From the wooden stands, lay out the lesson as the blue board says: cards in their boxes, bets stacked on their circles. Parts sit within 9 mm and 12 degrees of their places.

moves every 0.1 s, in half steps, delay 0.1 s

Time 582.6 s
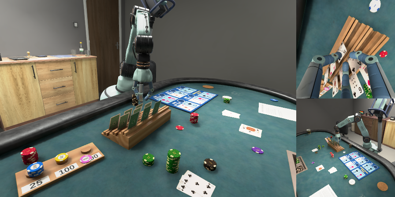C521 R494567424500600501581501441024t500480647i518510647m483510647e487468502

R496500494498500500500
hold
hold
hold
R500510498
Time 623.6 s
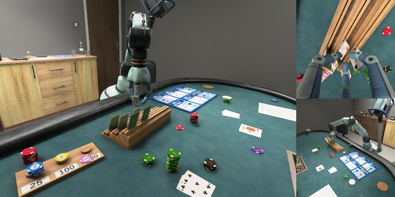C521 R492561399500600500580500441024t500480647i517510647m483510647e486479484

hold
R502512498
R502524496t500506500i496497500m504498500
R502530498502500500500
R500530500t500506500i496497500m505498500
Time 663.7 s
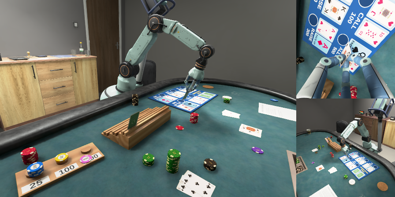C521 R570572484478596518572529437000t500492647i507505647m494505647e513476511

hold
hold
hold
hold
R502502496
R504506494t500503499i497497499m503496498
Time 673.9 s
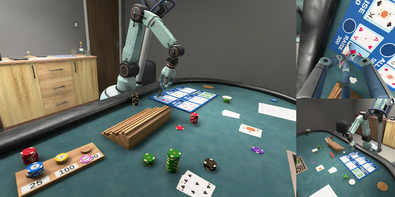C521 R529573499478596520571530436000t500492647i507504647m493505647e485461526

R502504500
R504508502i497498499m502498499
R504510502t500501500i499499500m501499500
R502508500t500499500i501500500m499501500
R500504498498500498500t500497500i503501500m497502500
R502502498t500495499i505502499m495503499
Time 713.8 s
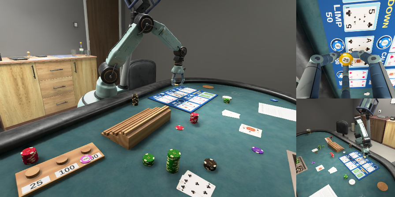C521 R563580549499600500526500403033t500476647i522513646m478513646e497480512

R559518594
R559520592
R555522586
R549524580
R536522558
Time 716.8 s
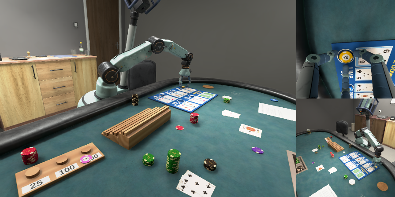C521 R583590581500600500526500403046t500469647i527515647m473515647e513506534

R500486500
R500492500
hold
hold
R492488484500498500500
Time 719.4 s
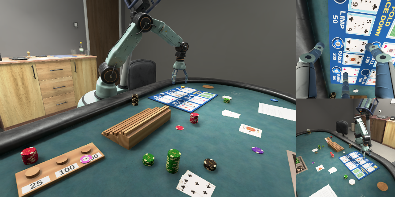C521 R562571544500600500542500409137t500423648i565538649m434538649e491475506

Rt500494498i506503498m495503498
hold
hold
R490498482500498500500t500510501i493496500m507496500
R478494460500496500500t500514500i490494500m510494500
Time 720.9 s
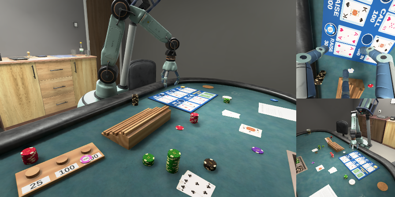C521 R535566495500600501556501417080t500446647i539522645m460523646e459461487

R451494408498492500500t500508500i488493487m510494488
R451494408498492500500t500511496i496498494m509495488
R451494408498492502500t500512492i496498494m503498494
R449496406498490502500t500512489m503499496
R451496408498490500500t500510491i499500499m501500499
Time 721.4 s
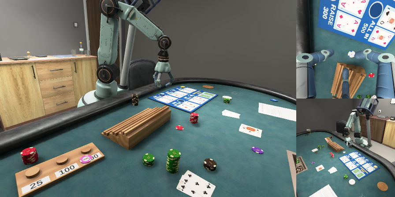C521 R521564470500600501563501422052t500463639i528516633m472516634e447459489

R451496406498492500500t500505500i497499499m504498498
R451498406498492502500t500497504i499500500m501499500
R453500406498492502500t500499500
R453500406498492502500t500502496i499499499
R451500406498492502500t500502497i498498499m502499499
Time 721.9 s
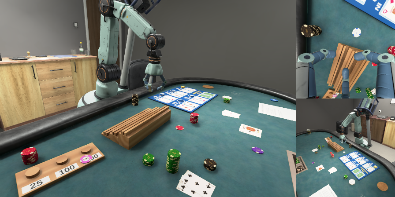C521 R508564447500600501568500427047t500466638i526516633m474515633e447459493

R451500406498490500500t500502496i501500500m499500500
R451500406498490500500
R449502404498492502500
R449504402498492502500
R451506402498492500500
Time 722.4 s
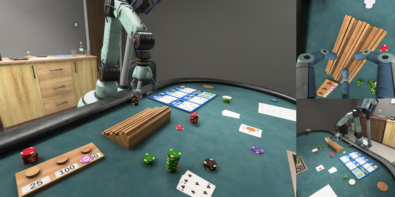C521 R493564419500600501574500433046t500469633i527515633m473515633e455461486

R451506404498492500500
R453506406498492502500
R451508406498490502500
R449512404498490502500
R451514404498492500500
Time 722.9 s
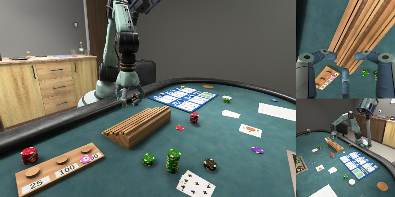C521 R480566396500600500579500439046t500469633i527516633m473515633e459464474

R453514406500492500500
R451516406500492500500
R451522408498492502500
R451526408498492502500
R455530412498490500500
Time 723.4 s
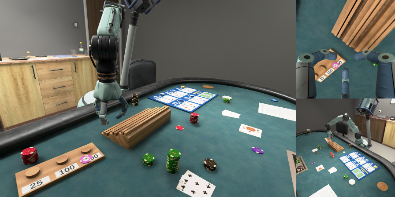C521 R465571368500600501584501446046t500469633i527516633m473515633e458476448

R455538412498490500500
R457548420498492500500
R462558430498492500500
R476556452
R490544476498496500500
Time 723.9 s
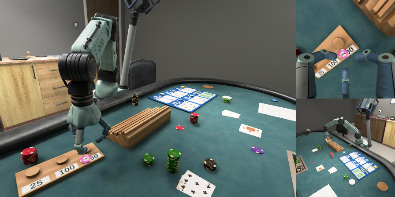C521 R454584349500600501588501453046t500469633i527516633m473515633e454491430

R496526492
hold
hold
hold
hold
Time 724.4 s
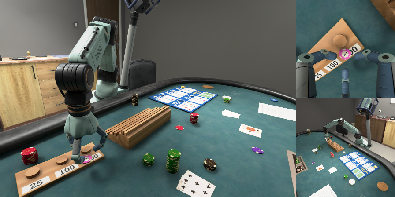C521 R453587347500600500589500454046t500469633i527516633m473515633e453493429

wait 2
R498510504
R498518506
R498522504
R500520500
R500514500
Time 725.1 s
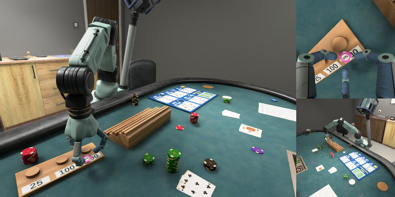C521 R453591348500600500589500454046t500469633i527516633m473515633e454494428

hold
hold
hold
R500502500
R500504500
R500506500
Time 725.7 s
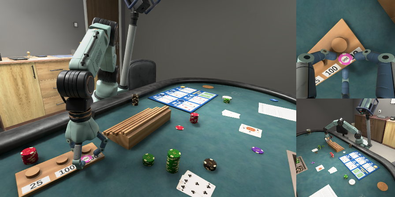C521 R453593348500600500589500454046t500469633i527516633m473515633e454494428

R500506500
R500506500
R500506500
R500504500
R500506500
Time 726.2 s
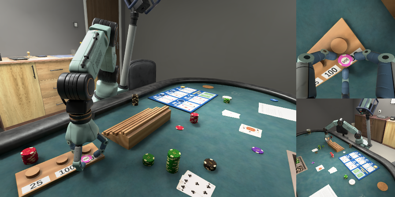C521 R453594348500600500589500454046t500469632i527516632m473515632e454494427

R500500500m500501500
Rm500501501
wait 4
Rt500504500i496498500m504497500
hold
Ri496498500m504497500
Rt500506500i496497500m504498500
Ri496497500m504498500
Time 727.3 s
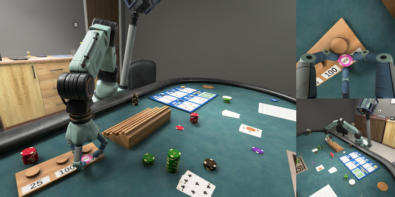C521 R453594348500600500589500454038t500472633i523514633m477513632e454494427

Ri496498500m504498500
Rt500498500i495498500m502499500
Rt500500499i497499498m502499498
Rt500502498i496498497m504498497
R500504500
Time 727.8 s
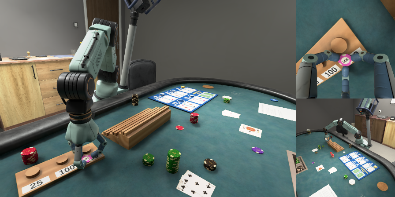C521 R453594348500600500589500454031t500475632i520511633m480511633e454494427

hold
Rt500502499
R500502500
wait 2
R500494500
R500488500
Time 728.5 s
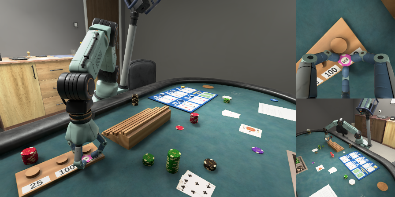C521 R453594348500600500589500454031t500475632i520511632m480512632e454494427

R502474502
R504460506
R516438522
R528426540
R542426558
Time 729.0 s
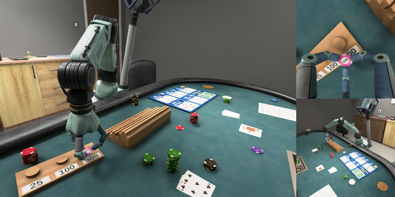C521 R454585350500600500589500454031t500475632i520511632m480512632e454490431

R552438570
R557452576
R561460584
R561470586
R563476588
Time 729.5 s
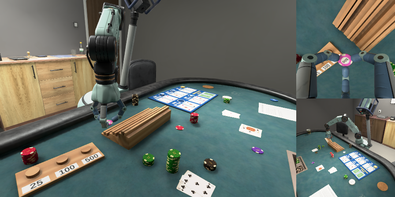C521 R470568372500600499589500454031t500475632i520511632m480512632e460473455

R563484588
R565488590
R563492588
R563494588
R563498586
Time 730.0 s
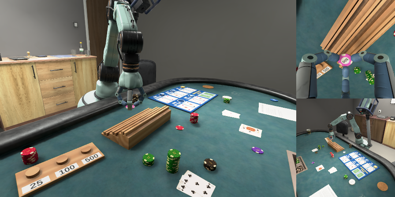C521 R488564396500600499589500454031t500475632i520511632m480512632e461465473

R563502588
R565504588
R565506588
R563508588
R565510588
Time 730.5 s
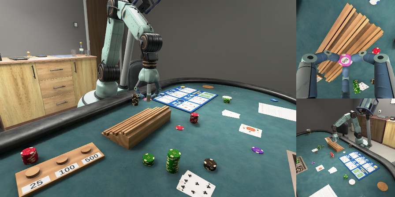C521 R506565421500600499589500454031t500475632i520511632m480512632e459462483

R565512588
R563516586502500500500i496499499m503497499
R563518588
R565518586
R565520588
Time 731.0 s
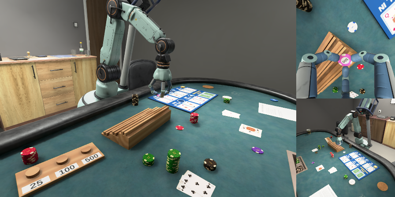C521 R524569445499600500589500454031t500475632i519512632m480511632e460462484

R565524586
R565526584
R563528584
R563532584
R563536584
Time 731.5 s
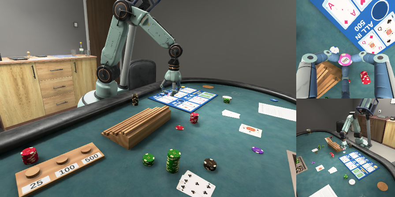C521 R541576469499600500589500454031t500475632i519512632m480511632e472466484

R563540584
R559542580500500500500t500503498i497497498
R557548574
R552550568
R536542546
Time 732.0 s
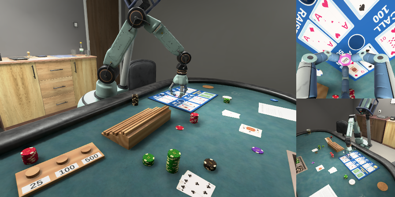C521 R558587490499600499589501454031t500475632i520512632m480511632e489474488

R522532528
R510516512
hold
hold
hold
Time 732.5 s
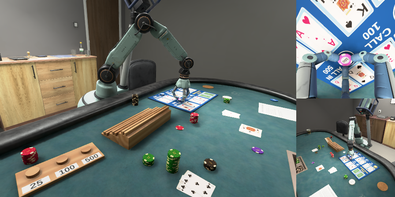C521 R562593496499600500589500454031t500475632i520512632m480511632e493477490

R500500500
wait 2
R502502498
R506504496t500503499i497497498m504499498
R504506498
R502506500
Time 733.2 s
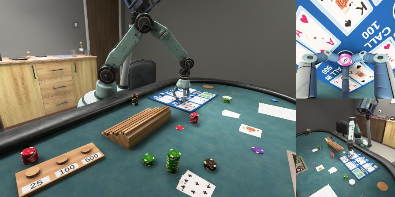C521 R562594496500600500589500454031t500475632i520511632m480511632e494477489

R500504500
R500502500t500502499i498498499m502499499
Rt500501500i499499500m501500500
Rt500499500i501501500m499501500
Rt500496500i503502500m497502500
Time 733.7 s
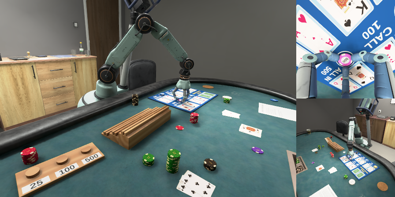C521 R562594496500600500589500454031t500475632i520511633m480512632e494478489

Rt500494500i505503500m495503500
Ri506503500m494503500
hold
hold
hold
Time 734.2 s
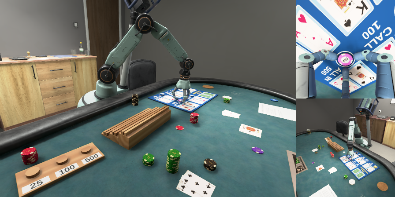C521 R562594496500600500589500454044t500469632i526515633m475515632e494478489

R500490500
R500482500
R500486500
hold
hold
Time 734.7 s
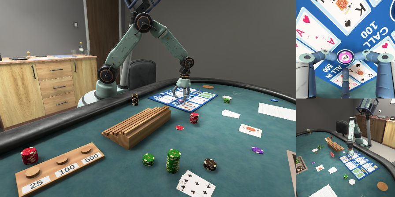C521 R563592496500600500589500454045t500469632i527515633m474515632e493477489

hold
R490484502t500496506i511507513m489507513
R476468506t500481514i519512514m480511514
R454454514t500480513i517510511
R434448520500500500500
R422446521
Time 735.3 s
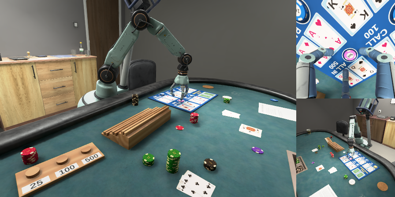C521 R555584498500600500589500454084t500451646i544525646m456525646e482470489

R418448523t500498500
R418450523t500498499
R416452523
R416454523t500499500
R414454525
